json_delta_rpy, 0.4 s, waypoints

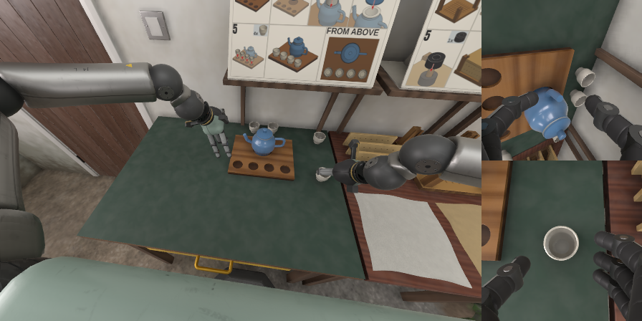R 523 -268 873, 57 5 -82, 9 -100 0, 67, tips 0 -43 145, 23 42 147, 0 42 146, -23 41 147. L 628 133 934, 54 -26 -80, 84 10 53, 49, tips 0 34 145, 23 -102 130, 0 -33 147, -23 -102 129. Base. Camera 130 9 1384, 62 8 -78, 13 -99 0

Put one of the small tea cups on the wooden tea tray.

{"right": {"position": {"x": 11.5, "y": 1.8, "z": -20.6}, "grip": 0.54, "thumb": {"thumb_x": 0.0, "thumb_y": -0.5, "thumb_z": 0.0}, "index": {"index_x": 0.0, "index_y": -0.5, "index_z": 0.0}, "middle": {"middle_x": 0.0, "middle_y": 0.3, "middle_z": 0.0}, "ring": {"ring_x": 0.0, "ring_y": 0.3, "ring_z": 0.0}}, "left": {"position": {"x": 36.0, "y": 22.6, "z": -20.5}, "rotation": {"roll": -17.4, "pitch": 12.8, "yaw": 13.3}, "thumb": {"thumb_x": 0.0, "thumb_y": 0.4, "thumb_z": 0.0}, "index": {"index_x": 0.0, "index_y": 0.5, "index_z": 0.5}, "middle": {"middle_x": 0.0, "middle_y": -0.1, "middle_z": 0.0}, "ring": {"ring_x": 0.0, "ring_y": 0.3, "ring_z": 0.8}}, "base": {"forward": -0.1, "left": 0.0, "turn_left": 0.0}}
